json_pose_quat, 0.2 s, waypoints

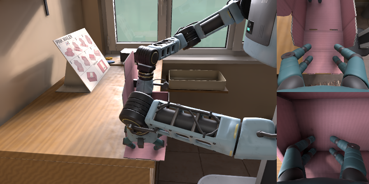R 484 -33 759, 8 0 -100, 2 100 0, 36, tips 19 -26 131, 19 26 131, -19 26 131, -19 -26 131. L 455 194 768, 0 -58 -81, -100 1 0, 56, tips 18 36 131, 19 -37 131, -19 -36 131, -19 36 131. Base. Camera 397 731 1181, 13 -90 -41, -99 -12 -3
{"right": {"position": [0.484, -0.033, 0.759], "rotation": [0.039, 0.008, 0.999, -0.002], "gripper": 0.036, "thumb": [0.019, -0.026, 0.131], "index": [0.019, 0.026, 0.131], "middle": [-0.019, 0.026, 0.131], "ring": [-0.019, -0.026, 0.131]}, "left": {"position": [0.455, 0.194, 0.768], "rotation": [0.217, 0.669, -0.677, 0.216], "gripper": 0.056, "thumb": [0.018, 0.036, 0.131], "index": [0.019, -0.037, 0.131], "middle": [-0.019, -0.036, 0.131], "ring": [-0.019, 0.036, 0.131]}, "base": [0.000, 0.000, 0.000]}

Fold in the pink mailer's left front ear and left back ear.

{"right": {"position": [0.486, -0.033, 0.749], "rotation": [0.046, 0.008, 0.999, 0.000], "thumb": [0.018, -0.025, 0.132], "index": [0.019, 0.027, 0.132], "middle": [-0.019, 0.027, 0.132]}, "left": {"position": [0.457, 0.195, 0.766], "rotation": [0.224, 0.666, -0.677, 0.220], "gripper": 0.112, "thumb": [0.018, 0.079, 0.124], "index": [0.019, -0.076, 0.125], "middle": [-0.019, -0.075, 0.126], "ring": [-0.019, 0.076, 0.126]}}
